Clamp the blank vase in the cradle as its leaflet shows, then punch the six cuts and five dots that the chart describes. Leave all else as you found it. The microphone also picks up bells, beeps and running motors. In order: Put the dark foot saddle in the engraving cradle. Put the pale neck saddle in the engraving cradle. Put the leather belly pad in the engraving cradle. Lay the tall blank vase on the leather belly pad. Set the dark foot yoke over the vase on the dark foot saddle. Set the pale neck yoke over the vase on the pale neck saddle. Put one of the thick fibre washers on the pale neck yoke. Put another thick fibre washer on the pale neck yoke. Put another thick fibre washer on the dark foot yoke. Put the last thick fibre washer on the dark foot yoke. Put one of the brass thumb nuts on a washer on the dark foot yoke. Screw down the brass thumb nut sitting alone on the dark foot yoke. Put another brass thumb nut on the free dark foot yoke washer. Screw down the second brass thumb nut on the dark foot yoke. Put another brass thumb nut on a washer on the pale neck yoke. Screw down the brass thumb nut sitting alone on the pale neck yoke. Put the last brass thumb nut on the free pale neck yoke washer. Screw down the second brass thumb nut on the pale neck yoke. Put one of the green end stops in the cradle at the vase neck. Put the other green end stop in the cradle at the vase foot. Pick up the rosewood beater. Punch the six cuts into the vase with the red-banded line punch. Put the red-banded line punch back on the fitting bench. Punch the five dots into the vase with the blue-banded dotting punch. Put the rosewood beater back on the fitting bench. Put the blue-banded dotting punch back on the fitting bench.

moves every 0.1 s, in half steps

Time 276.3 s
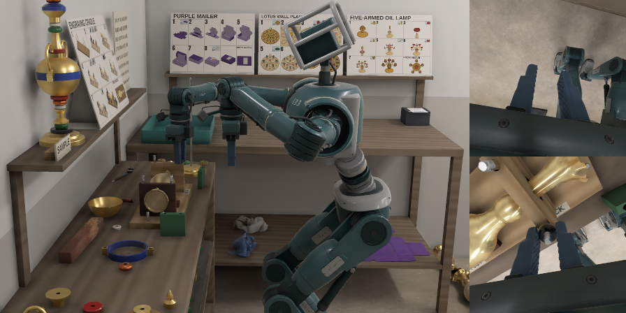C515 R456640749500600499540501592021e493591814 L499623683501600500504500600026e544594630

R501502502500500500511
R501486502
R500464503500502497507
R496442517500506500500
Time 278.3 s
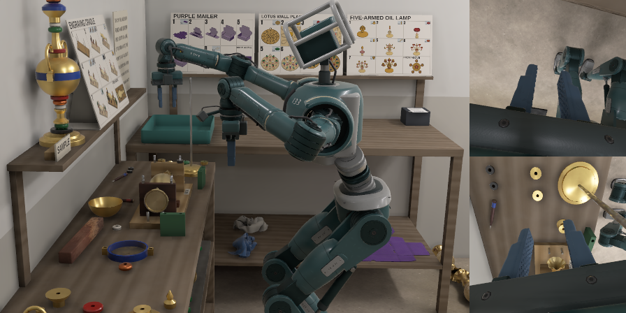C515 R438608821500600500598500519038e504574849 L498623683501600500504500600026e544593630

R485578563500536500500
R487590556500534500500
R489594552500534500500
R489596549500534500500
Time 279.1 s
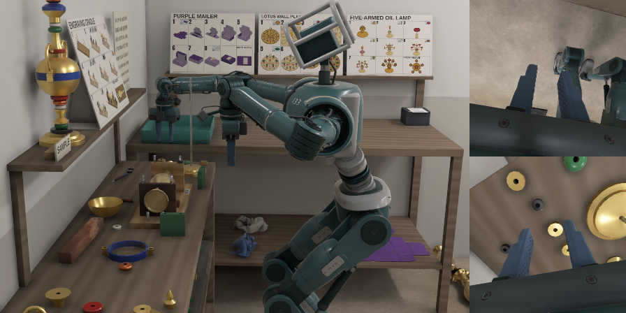C515 R433646843500600500595500470038e506591861 L498623683501600500504500600026e544593630

R492564533500522500500
R494544524500516500500
R497528515500510500500
R498514507500506500500
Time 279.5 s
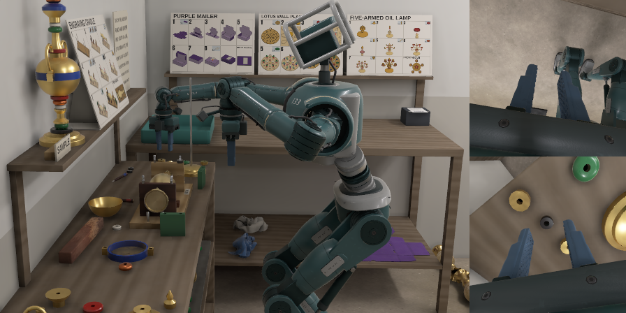C515 R432655847501600500592499460038e506596861 L498623683501600500504500600026e544593630

hold
hold
hold
R496512493
R491528487
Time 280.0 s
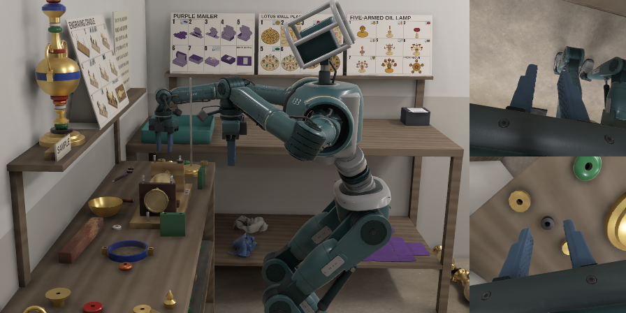C515 R431657847500600500591499459038e505597860 L499623683501600500504500600026e544593630

R488542484501498502500
R490546485
R492548491
R497544497
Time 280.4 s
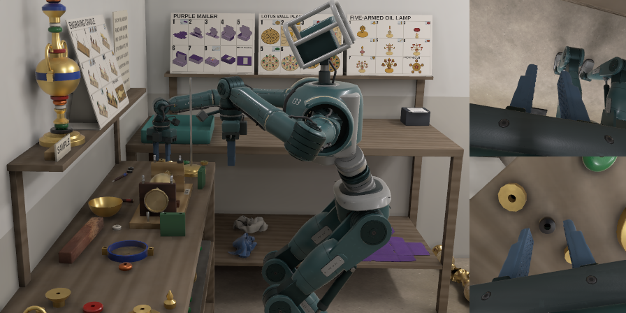C515 R429666844500600500592500460038e503601857 L498623683501600500504500600026e544593630

R500536500
R500524500
R500512500
R500504500
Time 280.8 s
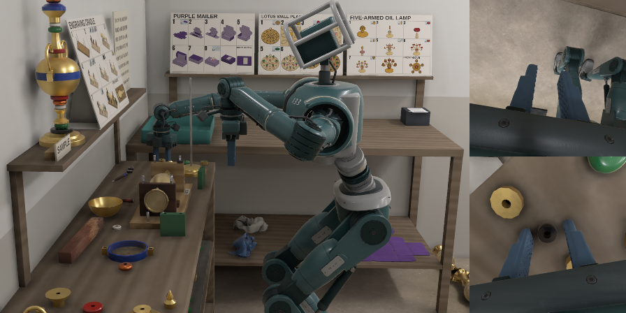C515 R430670844500600500592500460038e503604856 L499623683501600500504500600026e544593630

R500502500500500500462
hold
hold
hold
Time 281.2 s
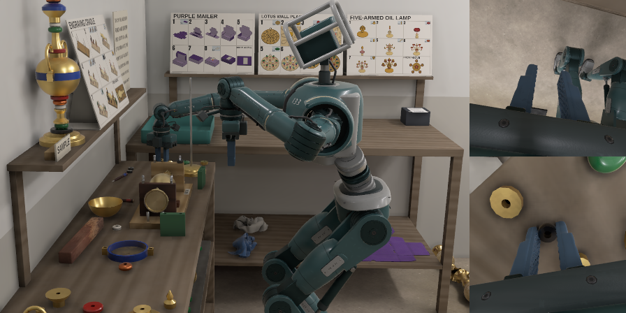C515 R430670844500600500592500460021e503604856 L498623683501600500504500600026e544593630

hold
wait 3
R500484500
R500464500500502500500
R498442501
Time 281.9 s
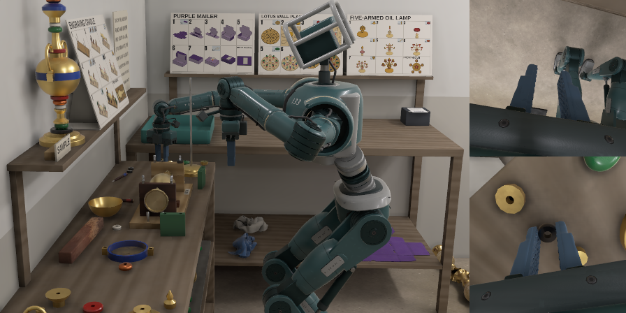C515 R430665844500600500591500459021e503602857 L498623683501600500504500600026e544593630

R503436500499500498500
R523430499499494498500
R551432498500486500500
R581444499500478500500
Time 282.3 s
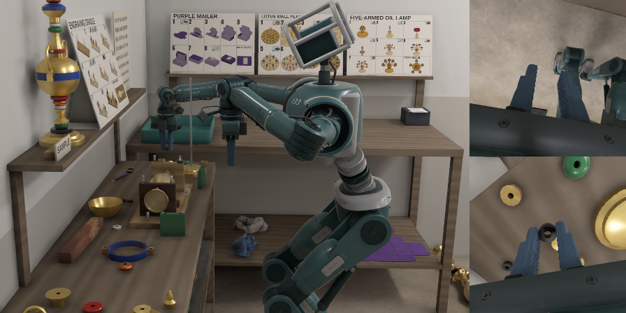C515 R436651844499600500594501465021e507596863 L498623683501600500504500600026e544593630

R602460496499474498500
R611470497500472497500
R611472494499472498500
R610470487499470498500
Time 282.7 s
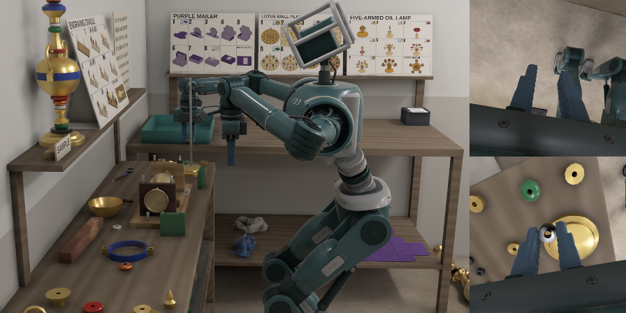C515 R459645843499600500599501485021e523592879 L498623683501600500504500600026e544593630

R607468477499468498500
R594462456500466497500
R580462436500466497500
R560460417500468497500e489476491
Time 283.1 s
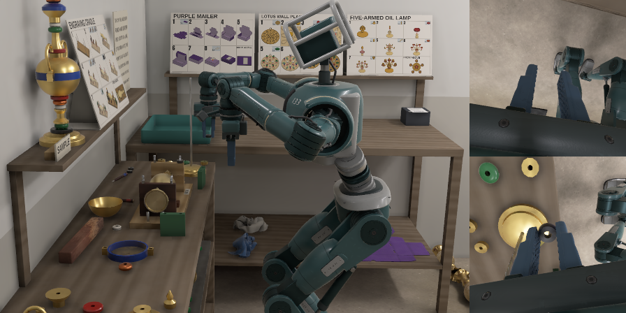C515 R477637833499600501600501508021e532591885 L498623683501600500504500600026e544593630

R547462407499470498500
R534466410499474498500
R524474427499480498500
R515480444499484498500
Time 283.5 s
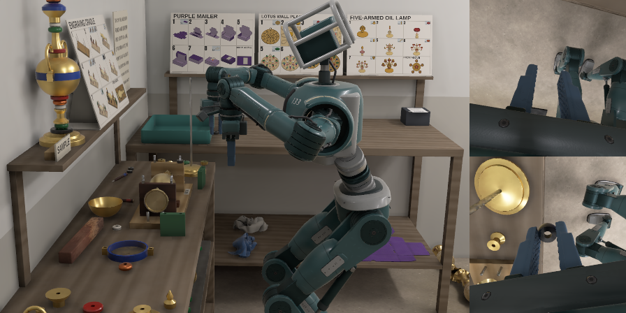C515 R484631817500600500597500525021e525586880 L498623683501600500504500600026e544593630

R510488465499490498500
R506494482
hold
R500500500
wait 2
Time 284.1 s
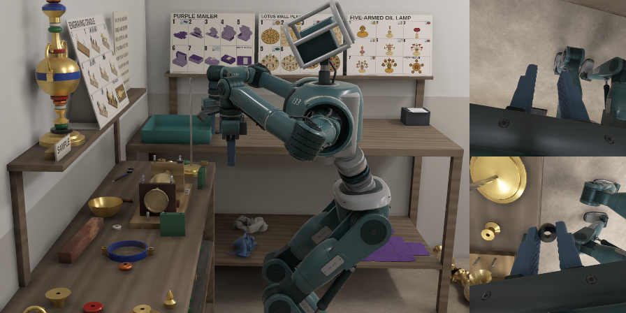C515 R485629813500600500596500528021e522585877 L498623683501600500504500600026e544593630

hold
B501501501
B501505505
B501511510
B502518515
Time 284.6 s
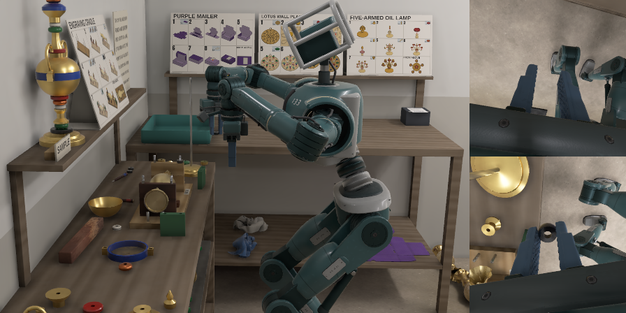C515 R483630809500600500595500530021e521585875 L499623679501600500502500600026e546593627

B503524520
B503529524
B503532527
B503535530
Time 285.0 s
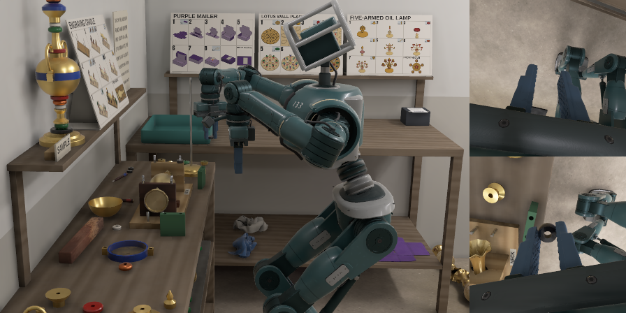C515 R479630789500600500593500537021e512585859 L504623661501600500494500600026e553593614

B504536531
B504537532
B504537532
B503535530
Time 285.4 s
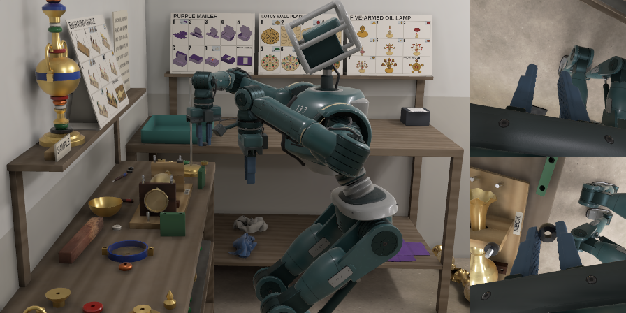C515 R475629764501600500589499545021e501585837 L512623639501600501485499599026e565593596

B503532528
B503529525
B502524521
B502519517
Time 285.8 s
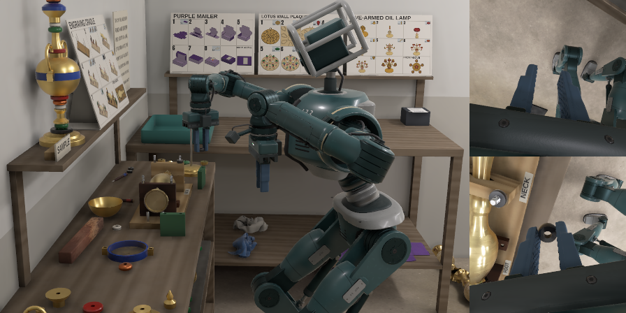C515 R473630745500600500586499551021e494585818 L519623623501600501478499598026e576593583

B501513511
B501508506
hold
hold
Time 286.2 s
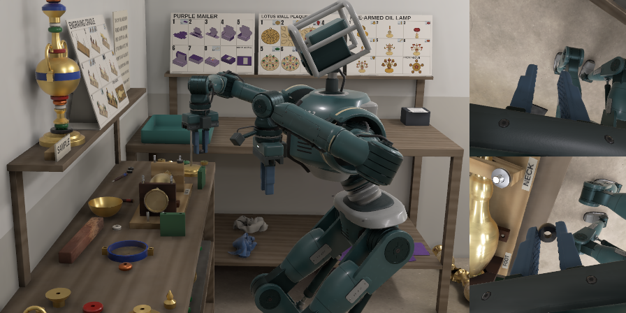C515 R473629741500600500585500552021e492585813 L521623619501600501477499597026e579593579

hold
R482500500500496500500
R459500501500490500500
R433500502500482500500
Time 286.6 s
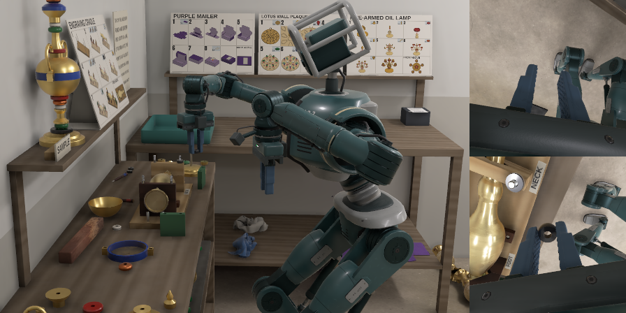C515 R467629741501600500583499556021e492585812 L521623619501600501477500597026e579593580

R415500502500478500500
R401500501501474502500
R395500504500474503500
R406500504500476503500
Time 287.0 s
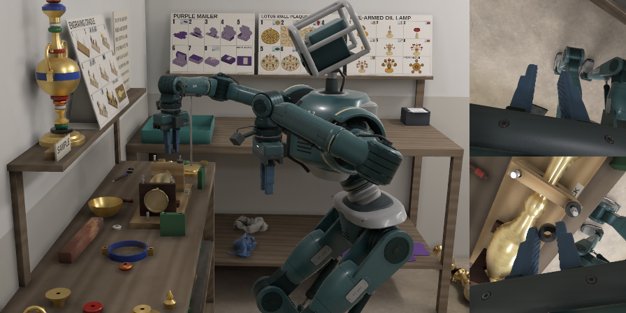C515 R447629742501600500571499570021e487586805 L521623619501600501477500597026e579593580

R420500503500480503500
R443500501500486503500
R464500502500490500500
hold
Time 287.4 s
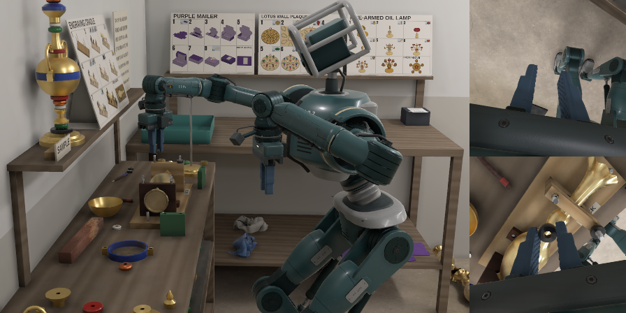C515 R437629742501600500564500577021e484587799 L521623619501600501477500597026e579593580

R494500500
hold
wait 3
R502498499
hold
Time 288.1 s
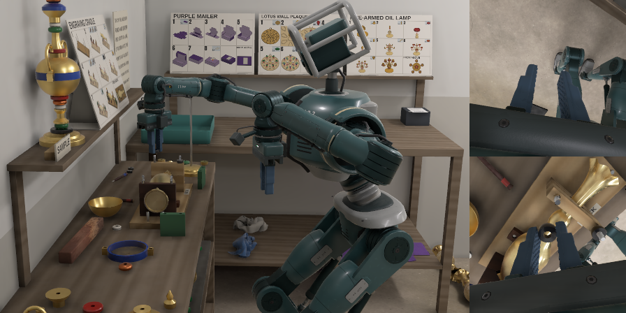C515 R437629742500600500564500577021e484587799 L521623619501600501477500597026e579593580

hold
R499500498
hold
hold
R497504515
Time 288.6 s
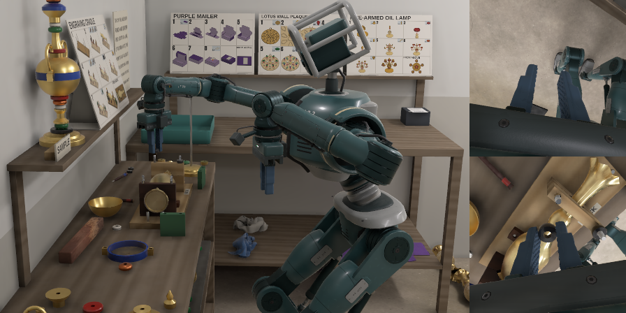C515 R437629742500600500564500577021e484587798 L521623619501600501477500597026e579593580

R495506531498500501500
R491508539
R493510535
R495514522
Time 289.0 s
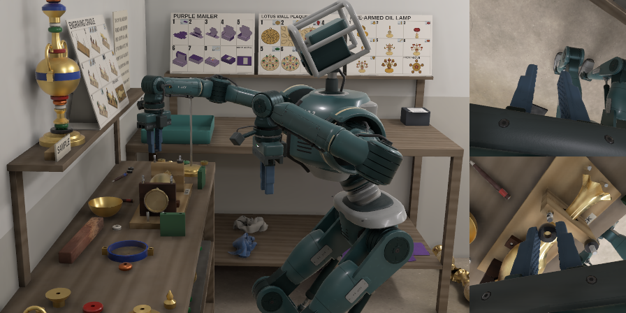C515 R435631748500600499564501577021e486588803 L521623619501600501477500597026e579593580

R498518510
R498516501
R500514500
R500514500
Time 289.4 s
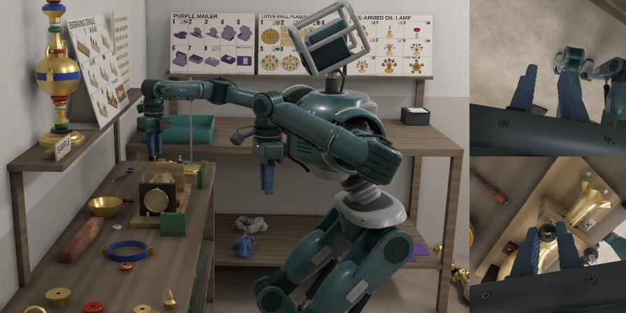C515 R435634750500600499564501577021e486589804 L521623619501600501477500597026e579593580

R500512500
hold
R500502500
hold
hold
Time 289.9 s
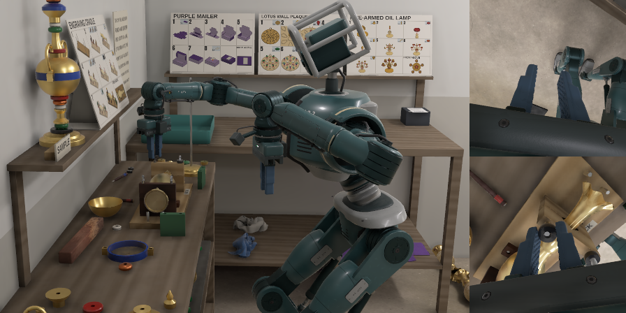C515 R435636750500600499564501577021e486590804 L521623619501600501477500597026e579593580

R500506500
R500514500
R500518500e501498502
R500518500500500503500e501502504
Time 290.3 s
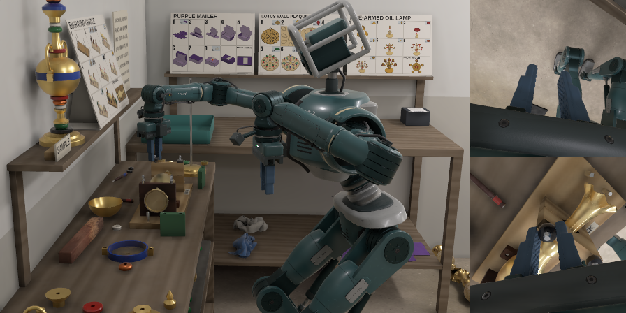C515 R435639750500600500564501577021e486591804 L521623619501600501477500597026e579593580

R500516500e501506504
R500516500e500508503
Re500502500
hold
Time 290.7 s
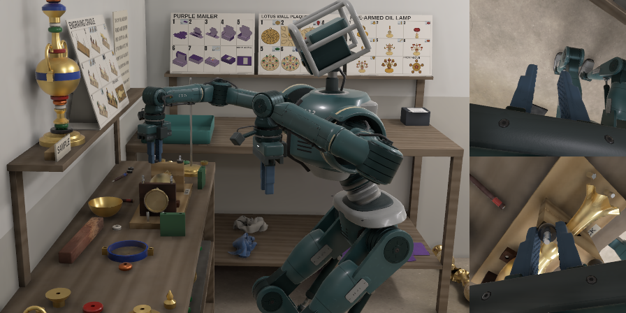C515 R435640750498600499564502577021e486591805 L521623619501600501477500597026e579593580

hold
R500510500
R500508500500500500515
R500508500499500498511
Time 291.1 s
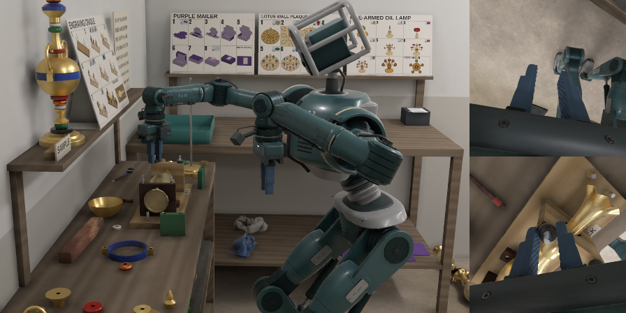C515 R434640749498600499564502577026e486591805 L521623619501600501477500597026e579593580

R500502500
R503486503502500499500
R505468503
R517456514500506500500
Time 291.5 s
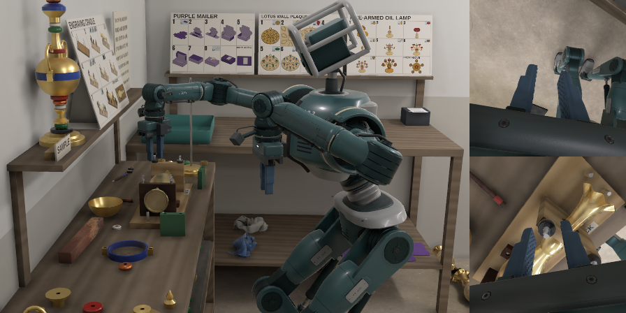C515 R435636750499600499564501577032e486590805 L521623619501600501477500597026e579593580

R536460532500514500500
R558484553500520500500
R573508564502524499500
R580522568500528497500
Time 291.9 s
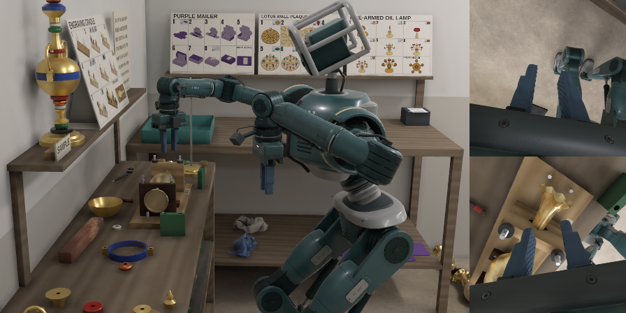C515 R448634761499600500575501566032e494590816 L521623619501600501477500597026e579593580

R581524570500528497500
R580524568500528497500
R583524571500528497500
R581524570499526498500
